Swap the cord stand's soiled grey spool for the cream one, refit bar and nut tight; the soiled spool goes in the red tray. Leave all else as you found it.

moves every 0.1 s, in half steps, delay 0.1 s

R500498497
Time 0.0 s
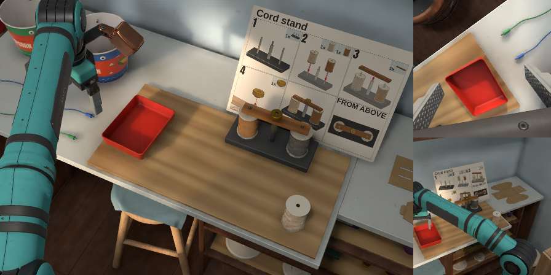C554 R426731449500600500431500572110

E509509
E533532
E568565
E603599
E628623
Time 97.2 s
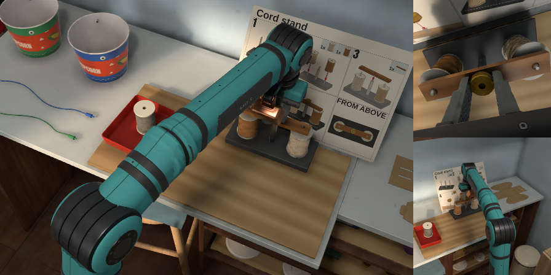C554 R542750450500600500587500451029

hold
R499496498500500500510
hold
hold
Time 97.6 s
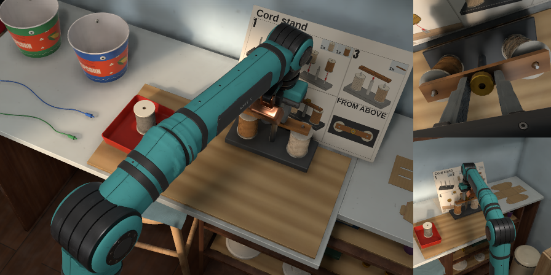C554 R542750450500600500587500450039

hold
R499498498500476500500
R499498498500432500500
R499498498500390500500
R499498498500368500500
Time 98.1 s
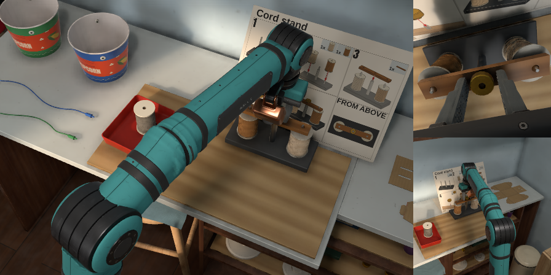C554 R542750450500600500593500463039

R500498498500364500500
R498498498500362500500
R498498500500364500500
R498498499500364500500
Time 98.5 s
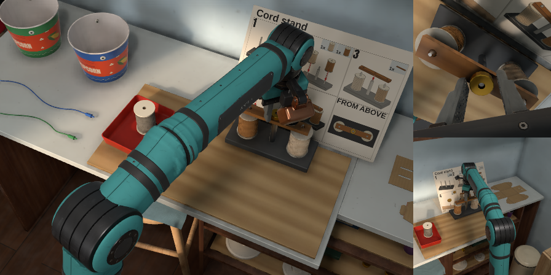C554 R542750450500600500586500551039

R498498499501364498500
R500498497501362499500
R499496498502362499500
R499496498500364500500
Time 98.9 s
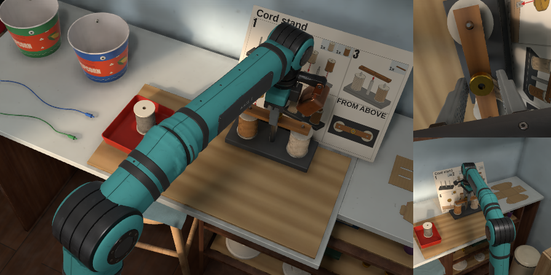C554 R542750450500600500520500598039

R500498498500364500500
R498498498500364500500
R499498497500364500500
R498496499500364500500
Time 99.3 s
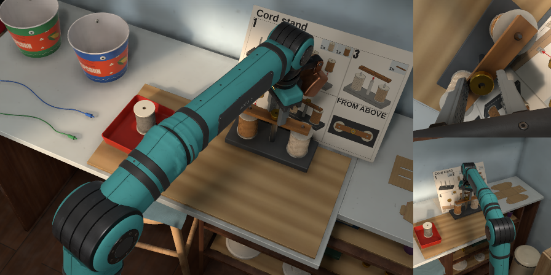C554 R542750450500600500441500581039

R500498497500364500500
R499498498501364502500
R499498498501364502500
R500496498502364500500
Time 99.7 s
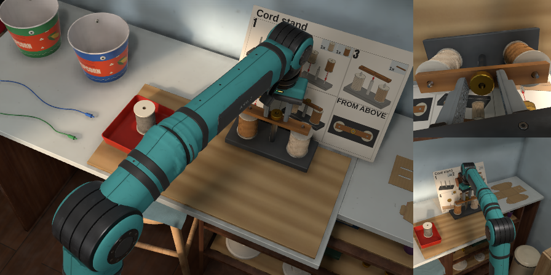C554 R542750450500600499402500522039

R500498498502362500500
R498498498500362500500
R499498497500388500500
R498498499500432500500
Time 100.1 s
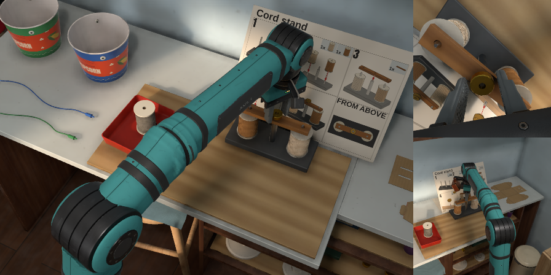C554 R542750450500600500418500442039

hold
R499496498
R499496498500502500461
hold
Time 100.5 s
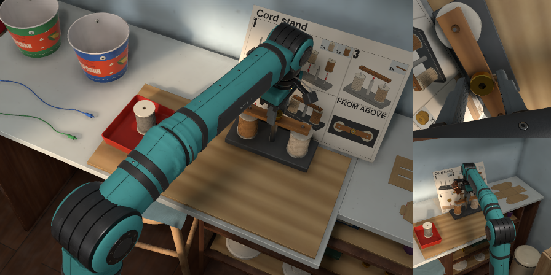C554 R542750450500600500439500421039

hold
R499498498500500500500
R499498498500524500500
R499498498500568500500
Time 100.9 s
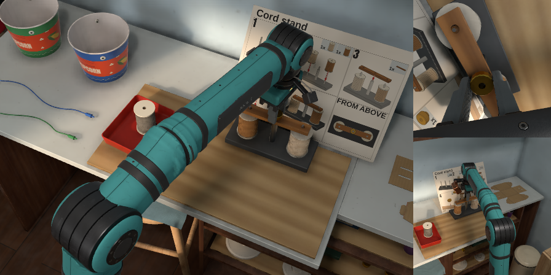C554 R542750450500600500437500423029

R499498498500610500500
R499498499500632500500
R499498497500636500500
R499498497500636500500
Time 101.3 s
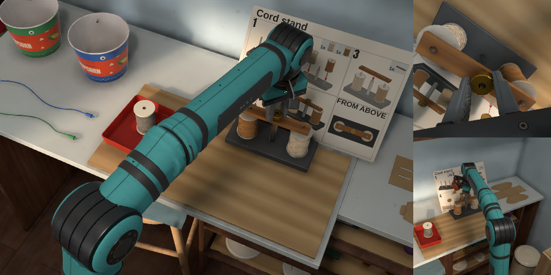C554 R542750450500600500401500483029

R500498498500636500500
R500498498500636500500
R500498498500638500500
R499498498500638500500
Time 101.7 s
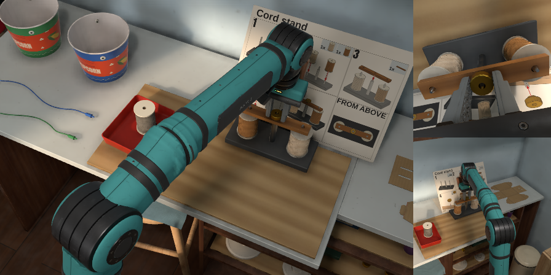C554 R542750450500600500415500553029

R499498498500638500500
R498498499500636500500
R498498499500636500500
R498498499500636500500
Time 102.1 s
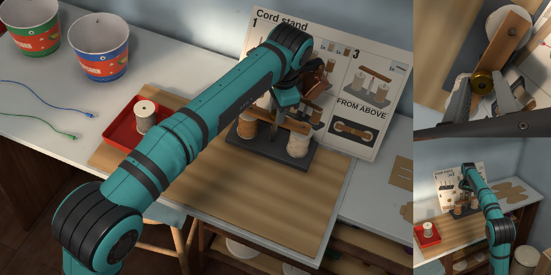C554 R542750450500600500492500600029

R500498498500636500500
R500498498500636500500
R499498498500636500500
R499498498500638500500
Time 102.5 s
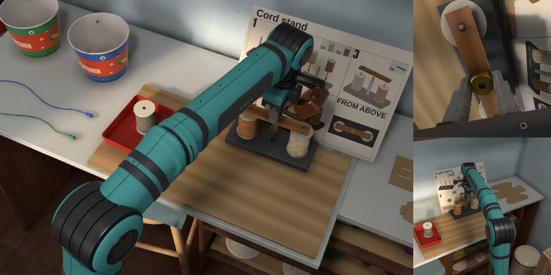C554 R542750450500600500560500580029

R499498499500638500500
R498498499500636500500
R500498500500636500500
R500498500500636500500
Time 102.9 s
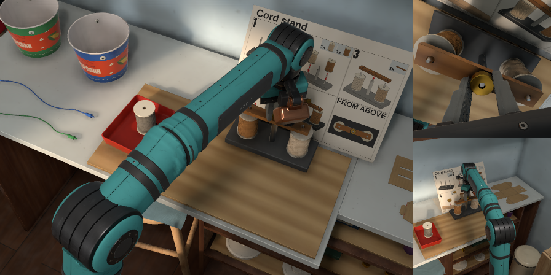C554 R542751450500600500600500509029

R500498498500614500500
R500498498500570500500
hold
hold
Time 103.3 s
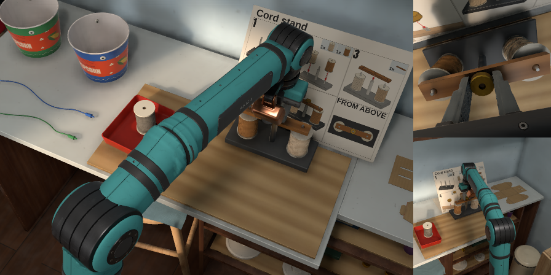C554 R542751450500600500588500452029

hold
R499498498500504500517
hold
hold
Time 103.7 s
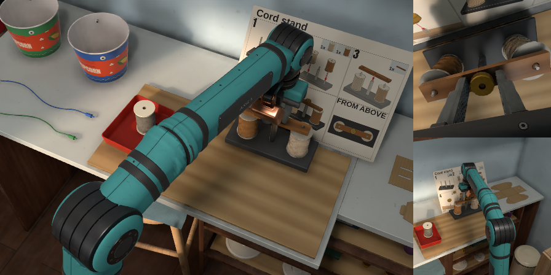C554 R542751450500600500587500451046

hold
hold
hold
R499474498
R498446497500496500540
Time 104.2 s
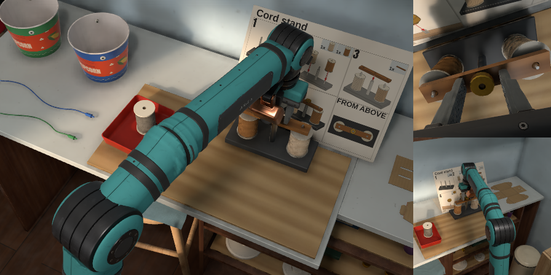C554 R542750450500600500587500450046

R493416492502484499540
R487402485500468500540
R480396475500456500530
R474400468500452500500
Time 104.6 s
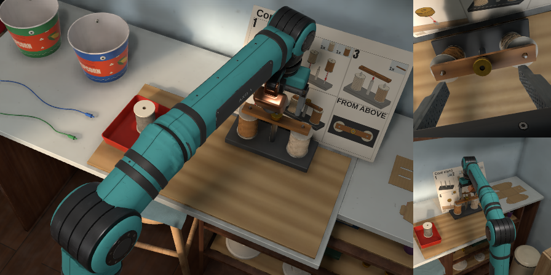C554 R541737449500600500592500460105

R472420468500452500500
R477442473500456500500
R486470485500470500500
R495488493500484500500
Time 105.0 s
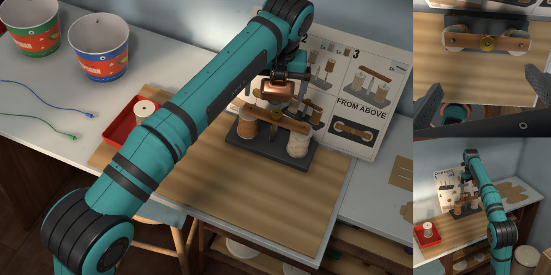C554 R536723444500600500599500490110

R498496496
hold
hold
hold
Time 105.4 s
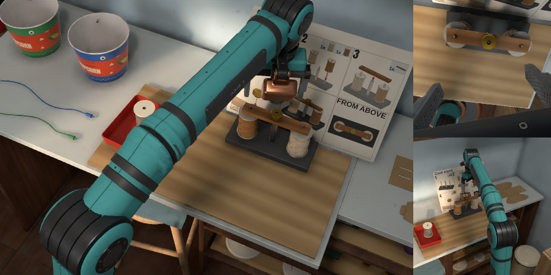C554 R536723444500600500600500492110

hold
hold
hold
hold
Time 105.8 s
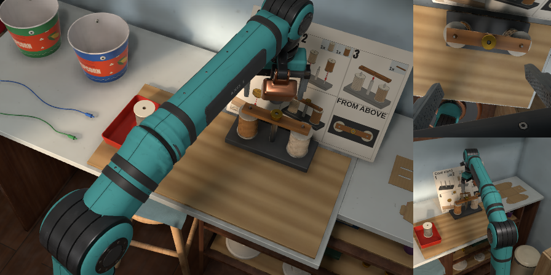C554 R536723444500600500600500492110

hold
hold
hold
hold
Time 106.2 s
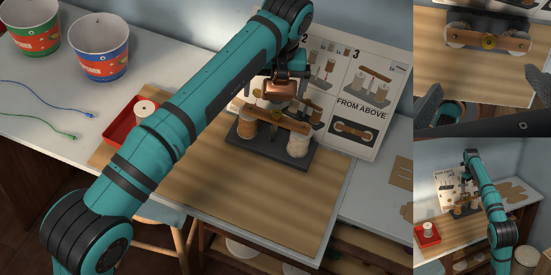C554 R536723444500600500600500492110

done
